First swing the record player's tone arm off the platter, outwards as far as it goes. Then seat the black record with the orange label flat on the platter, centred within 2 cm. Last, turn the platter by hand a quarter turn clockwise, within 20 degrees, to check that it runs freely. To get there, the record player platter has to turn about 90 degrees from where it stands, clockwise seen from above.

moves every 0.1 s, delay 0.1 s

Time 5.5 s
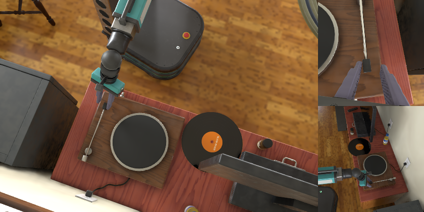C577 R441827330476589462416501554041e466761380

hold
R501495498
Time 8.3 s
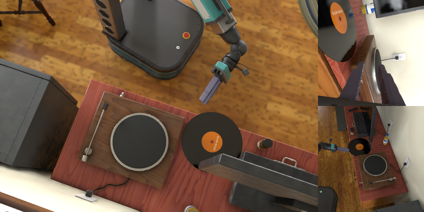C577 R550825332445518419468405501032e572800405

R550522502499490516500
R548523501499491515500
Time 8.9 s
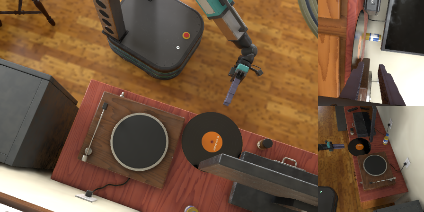C577 R577838332458501409499400500032e591823409

hold
hold
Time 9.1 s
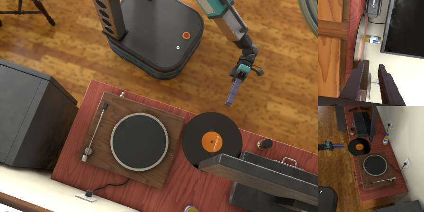C577 R579838332458500409500400500032e592824409

hold
hold
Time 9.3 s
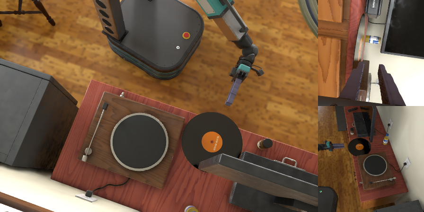C577 R579838332459500409500400500032e592824409

R498506497
R497512493
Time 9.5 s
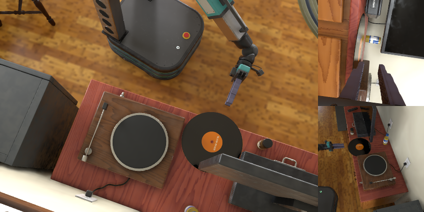C577 R579838332459500409499400500032e592824409

R495520487500500501500
R493525483
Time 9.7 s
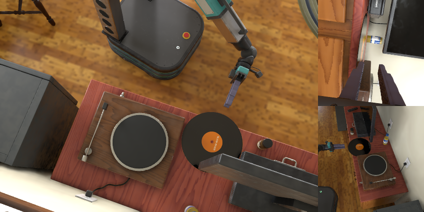C577 R578842330458500409500400500032e591826408

R492522479
R491514478
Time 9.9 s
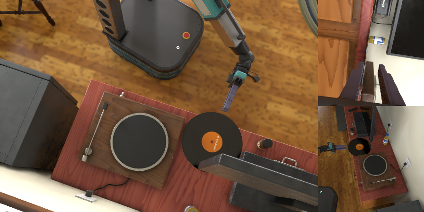C577 R576847326458500409500400500032e591831405

R492506481
R494502486
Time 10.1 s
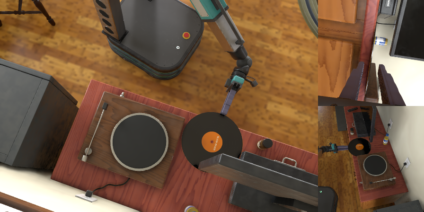C577 R574850321458500409500400500032e589835400

R497500493
R499499498
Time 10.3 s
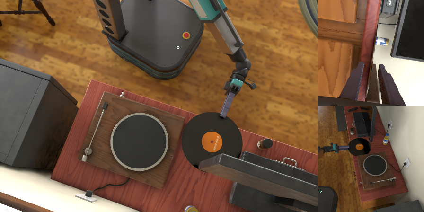C577 R573850319458500409500400500032e588835397

hold
R500500500500500500468
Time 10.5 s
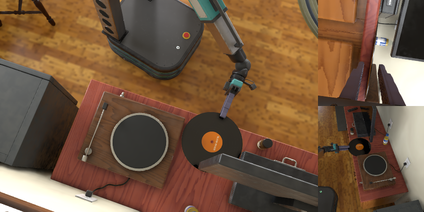C577 R573850319458500409500400500032e588835397

hold
hold
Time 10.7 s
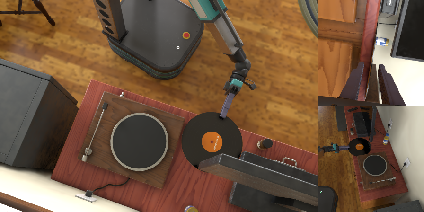C577 R573850319458500409500400500032e588835397

hold
hold
